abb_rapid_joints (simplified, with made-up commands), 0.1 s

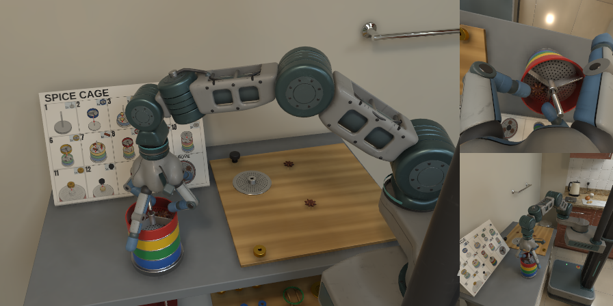R joints 5 -75 50 60 0 70 15, 393 463 118, 0 0 -100, 57 82 0, 32, tips 0 -26 127, 121 0 141, 0 26 127, -123 0 139. Torso joints 574. Base. Camera -318 449 744, 81 -16 -56, -20 -98 -1
MoveAbsJ [4.7,-75.4,50.3,60.1,-0.1,69.8,15.2], v10, fine, tool0;
g_MoveTo 32.2;
Set_thumb [0.0,-25.6,127.2];
Set_index [120.9,0.0,140.9];
Set_middle [0.0,25.7,127.5];
Set_ring [-122.7,0.0,139.4];
Set_torso [574.1];
Set_base [0.0,0.0,0.0];

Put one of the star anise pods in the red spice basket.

MoveAbsJ [4.8,-75.4,50.3,60.1,-0.1,69.7,15.2], v10, fine, tool0;
Set_thumb [0.0,-25.6,127.7];
Set_index [123.1,0.0,138.5];
Set_middle [0.0,25.8,127.4];
Set_ring [-124.0,0.0,138.2];
